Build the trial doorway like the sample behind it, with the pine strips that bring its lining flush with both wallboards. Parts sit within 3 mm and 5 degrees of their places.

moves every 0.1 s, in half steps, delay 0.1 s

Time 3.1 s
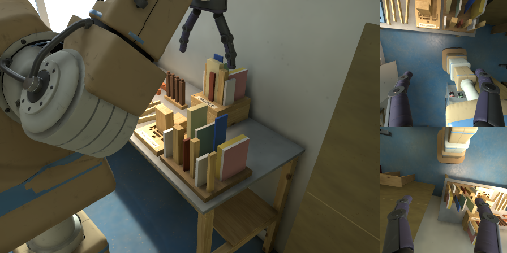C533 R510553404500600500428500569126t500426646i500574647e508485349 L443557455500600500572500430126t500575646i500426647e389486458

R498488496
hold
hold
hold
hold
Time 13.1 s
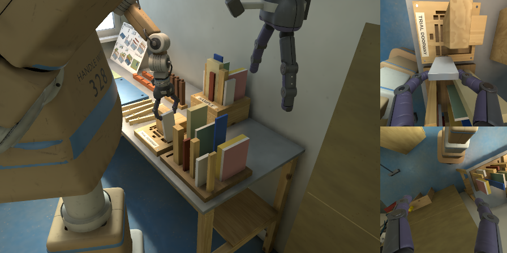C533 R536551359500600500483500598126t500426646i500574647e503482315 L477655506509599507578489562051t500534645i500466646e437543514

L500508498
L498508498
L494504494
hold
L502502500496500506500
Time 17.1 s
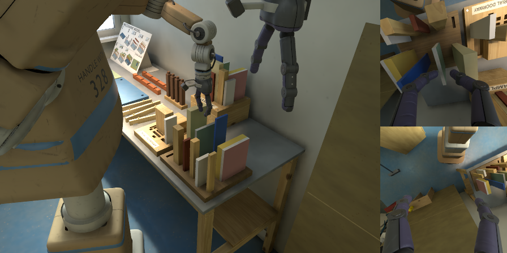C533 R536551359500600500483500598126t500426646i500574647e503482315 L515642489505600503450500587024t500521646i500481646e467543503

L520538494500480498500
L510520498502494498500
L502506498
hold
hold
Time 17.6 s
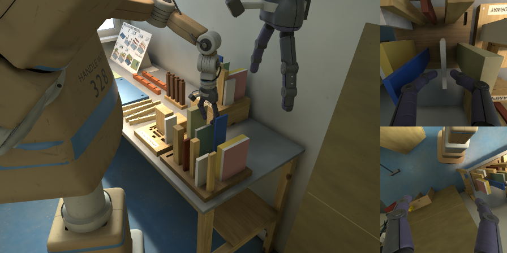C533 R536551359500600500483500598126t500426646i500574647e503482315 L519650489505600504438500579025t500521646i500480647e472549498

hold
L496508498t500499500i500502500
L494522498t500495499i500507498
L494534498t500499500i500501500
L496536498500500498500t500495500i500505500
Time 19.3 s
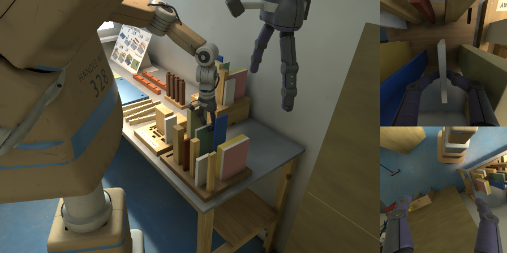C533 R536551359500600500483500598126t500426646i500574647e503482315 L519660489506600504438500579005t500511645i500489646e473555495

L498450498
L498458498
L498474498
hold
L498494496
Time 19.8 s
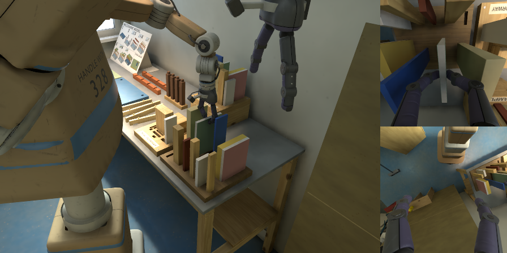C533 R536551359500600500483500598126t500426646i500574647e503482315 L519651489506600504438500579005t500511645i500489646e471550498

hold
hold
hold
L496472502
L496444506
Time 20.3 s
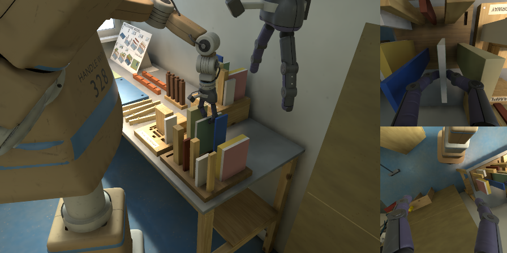C533 R536551359500600500483500598126t500426646i500574647e503482315 L519650489506600504438500579005t500511645i500489646e471550498

L496410512e490450520
L496390516e488438520
L496376516502500498500e484436520
L496370516e484424516
L494372520e486416510
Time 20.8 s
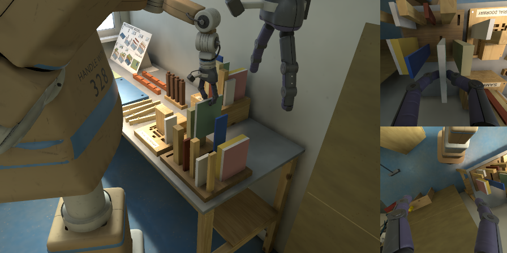C533 R536551359500600500483500598126t500426646i500574647e503481315 L518628492507600505438501579005t500511645i500489646e467538504

L490374526500498500500e480408506
L482400536e472424506
L470426552500500500500e462446510
L453460572e448476520
L441492585502500498500e440504525
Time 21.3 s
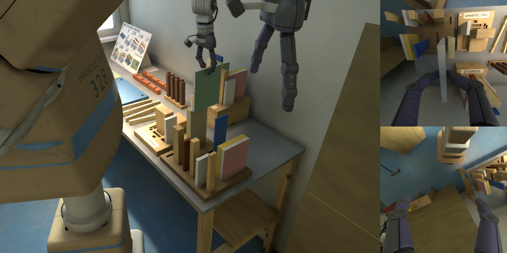C533 R536551359500600500483500598126t500426646i500574647e503482315 L515602502508600505438502578005t500511645i500489646e458518507

L433518595e438520525
L429534595e438534523
L425540591502500498500
L423538587
L417532589
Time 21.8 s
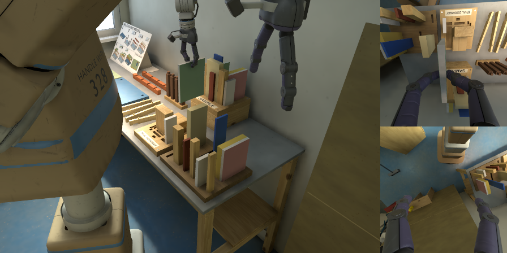C533 R536551360500600500483500598126t500426646i500574647e503482315 L499607526510599505438503579005t500511645i500489646e441524514

L413528587502500498500
L409532581
L409538571502500498500
L420554551
L432572527502500498500
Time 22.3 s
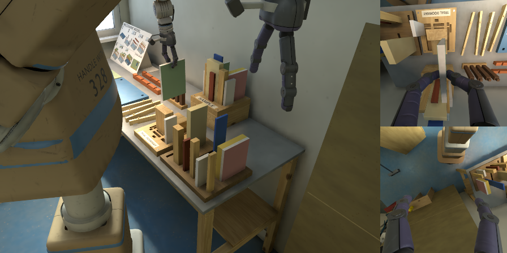C533 R536551359500600500483500598126t500426646i500574647e503482315 L477617549511599505438504579005t500511645i500489646e426532516

L454590502504500498500
L472602482
L488594466e524522498
L496582462500500498500e526526496
L502558466
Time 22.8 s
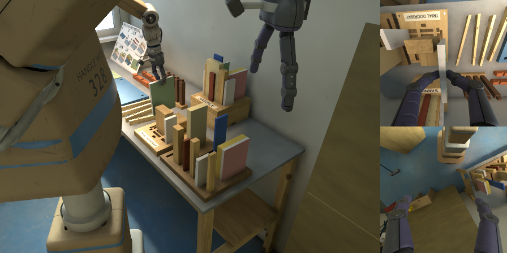C533 R536551359500600500483500598126t500426646i500574647e503482315 L466641550512599506438503579005t500511645i500489646e425537515

L502536472
L502516482
Lt500474485i500541471
hold
hold
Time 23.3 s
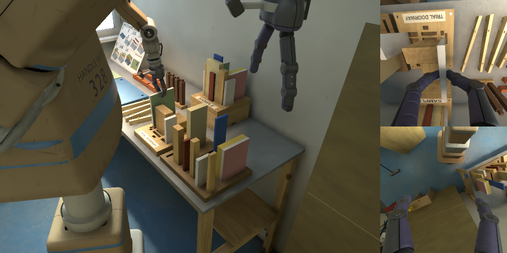C533 R536551359500600500482500598126t500426646i500574647e503482315 L466651545513599506438503579005t500511645i500489646e428540515

hold
L502498494500500498500
L504502490502500496500
L502506490
L496506494
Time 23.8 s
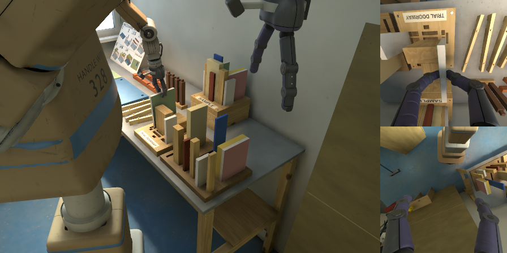C533 R536551359500600500483500598126t500426646i500574647e503482315 L467652545514599506438504579005t500511645i500489646e428540515

L492502494
L490500492
L496502494500500502500
L502506498498500504500
L504504500
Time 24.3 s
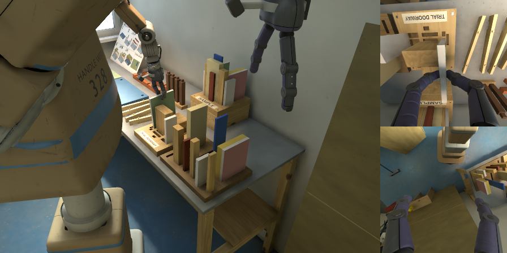C533 R536551359500600500483500598126t500426646i500574647e503482315 L466654544514599507438503579005t500511645i500489646e428541515

hold
hold
hold
hold
hold
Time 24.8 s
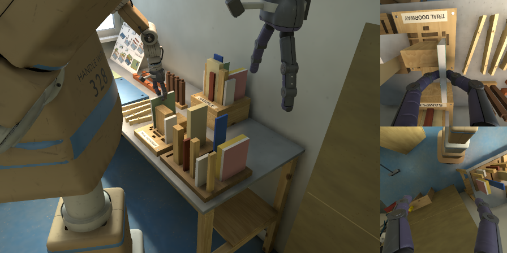C533 R536551359500600500482500598126t500426646i500574647e503482315 L467655544513599506438503579005t500511645i500489646e431542515

L504502500496500506500
L510510504494500510500t500480490i500533480
L510514502496500508500t500493497i500512495
L502510498t500501500i500499500
Lt500503500i500497500
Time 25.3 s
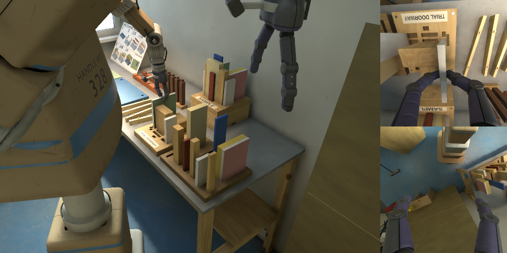C533 R536551359500600500483500598126t500426646i500574647e503482315 L468658545508600503438503578006t500511645i500488646e437545514

L496498496t500505500i500495500
Lt500508500i500493500
hold
hold
Lt500501501
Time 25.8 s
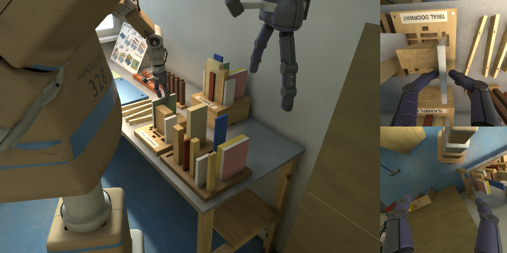C533 R536551359500600500483500598126t500426646i500574647e503482315 L468659545508600503438503579022t500520645i500481646e438546514

L498492496t500507501i500493500
L498472496t500513500i500487500
L500450494t500512500
L514436478
L530432458
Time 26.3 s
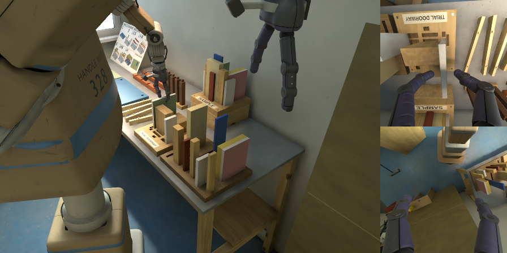C533 R536551359500600500483500598126t500426646i500574647e503482315 L468654544508600503438502578044t500531646i500470647e435542515

L553438434
L569452417
L583462403500500502500
L583470401
L581474403
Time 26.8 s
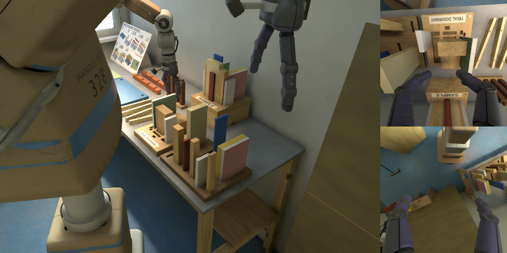C533 R536551359500600500483500598126t500426646i500574647e503482315 L483640527508600504438502578050t500534646i500467646e435537515

L579476403
L581476399
L579476401
L581476403500500502500
L581476403e600492449
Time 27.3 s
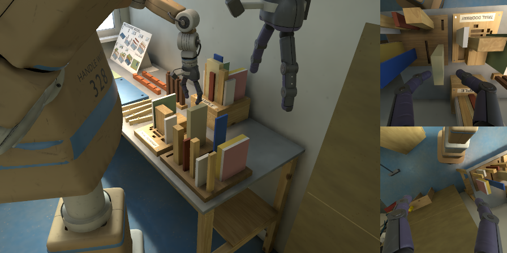C533 R536551359500600500482500598126t500426646i500574647e503482315 L505635502507600504438502578050t500534646i500467646e454537510

L581478403
L581478401
L579484401
L579490403
L573510411502500500500
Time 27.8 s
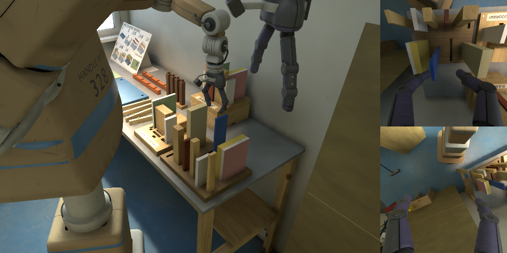C533 R536551359500600500483500598126t500426646i500574647e503481315 L526630477506600504438501578050t500534646i500467646e478536495

L561530427
L542558448
L528580468
L510576486
L500556496
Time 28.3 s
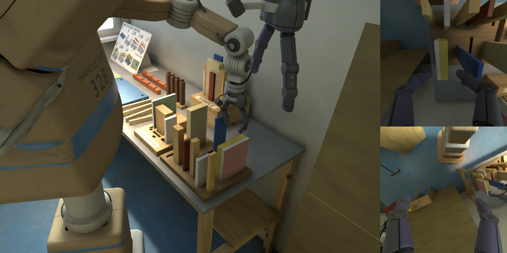C533 R536551359500600500483500598126t500426646i500574647e503481315 L541641461505600504438500578050t500534646i500467646e492545473

L496528502
hold
hold
hold
hold
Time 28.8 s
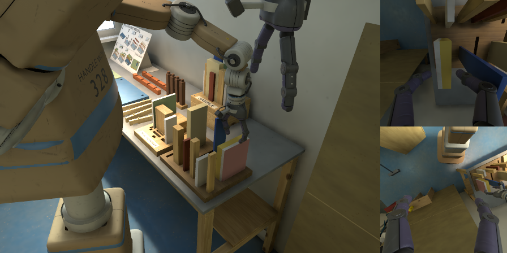C533 R536551359500600500483500598126t500426646i500574647e503481315 L542650460506600505438500578050t500534646i500467646e493551469

hold
hold
L494496500
hold
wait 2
L494518500t500498500i500503500
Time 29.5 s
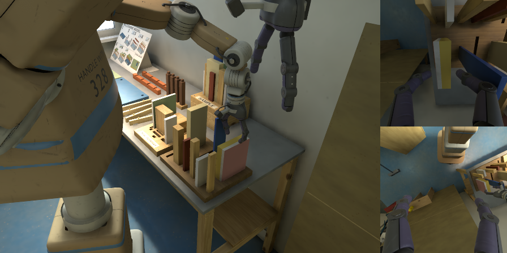C533 R536551359500600500483500598126t500426646i500574647e503481315 L541649460506600505438500578050t500534646i500467646e493551469

L494540500t500492499i500511498
L494546498t500495500i500505500
L496536498500500500500t500495500i500504500
L494518498t500496501i500498501
Lt500496500
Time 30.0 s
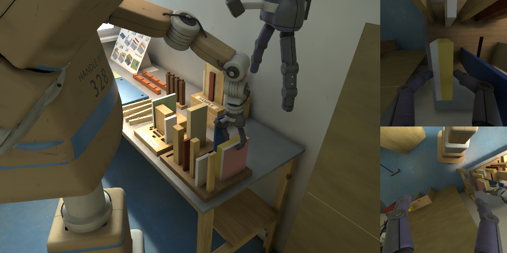C533 R536551359500600500483500598126t500426646i500574647e503481315 L541659461505600504438500578038t500527646i500473646e493557464

Lt500495500
Lt500495500
Lt500498500i500503500
Lt500488496i500521494
Lt500477489i500538484
L496492498t500470485i500544477
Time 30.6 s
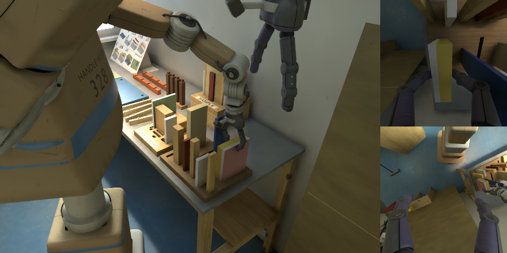C533 R536551359500600500483500598126t500426646i500574647e503481315 L541659461505600504438500578033t500522646i500472647e492558463

L496474498t500471485
L496456498t500470485i500544477
L496450498
L494458498t500471486e504470514
L494472500
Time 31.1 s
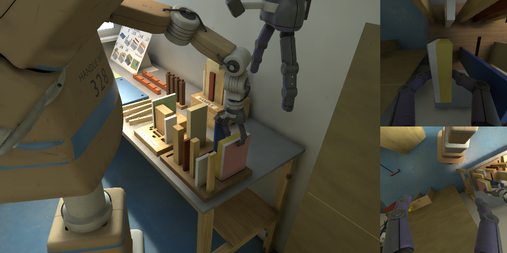C533 R536551359500600500483500598126t500426646i500574647e503481315 L541653461506600504438500578030t500521645i500474646e492553468

hold
L496494498
hold
hold
hold
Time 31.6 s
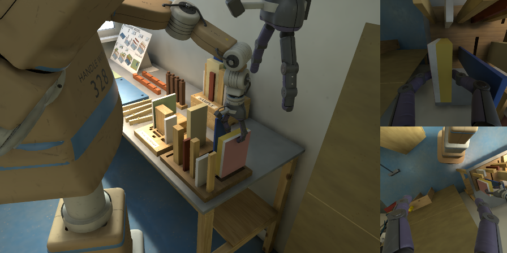C533 R536551359500600500483500598126t500426646i500574647e503481315 L541650461505600504438500578030t500521645i500474646e493551469

L496472498
L498446498
L498414502
L496392506
L494378510502500498500
